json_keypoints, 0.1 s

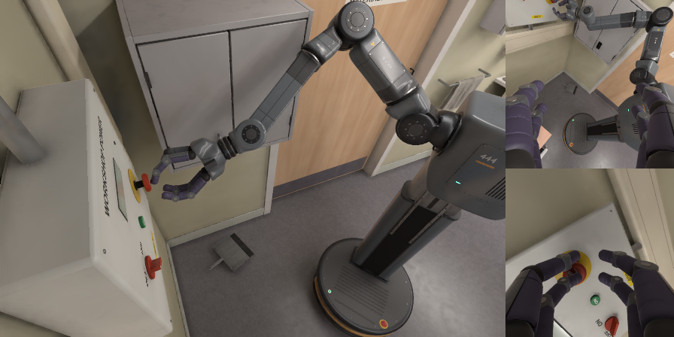R 641 -747 1441, 78 -53 -32, 3 55 -84, 30, tips 22 -24 176, 22 25 176, -22 25 176, -22 -24 176. L 479 10 1616, -27 -77 -58, -92 4 38, 151, tips 22 88 176, 22 -88 176, -22 -88 176, -22 88 176. Camera 888 -324 2017, -56 -33 -76, -53 84 2
{"right": {"points": [547.2, -683.0, 1480.0, 640.3, -760.8, 1462.2, 641.7, -733.6, 1420.5], "thumb": [22.1, -24.5, 175.7], "index": [22.1, 24.6, 176.0], "middle": [-22.1, 24.6, 176.0], "ring": [-22.1, -24.0, 175.9]}, "left": {"points": [511.3, 101.9, 1686.2, 399.7, 13.1, 1649.0, 558.0, 6.6, 1583.9], "thumb": [22.1, 87.6, 175.9], "index": [22.1, -87.7, 175.8], "middle": [-22.1, -87.7, 175.8], "ring": [-22.1, 87.7, 175.8]}}

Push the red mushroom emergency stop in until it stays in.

{"right": {"points": [556.5, -691.2, 1480.7, 649.6, -768.8, 1462.8, 651.0, -742.0, 1421.5], "thumb": [22.1, -24.3, 175.6], "index": [22.1, 24.3, 176.0], "middle": [-22.1, 24.3, 176.0], "ring": [-22.1, -24.3, 176.0]}, "left": {"points": [510.9, 102.2, 1686.3, 399.3, 13.3, 1649.2, 557.6, 6.8, 1584.0]}}
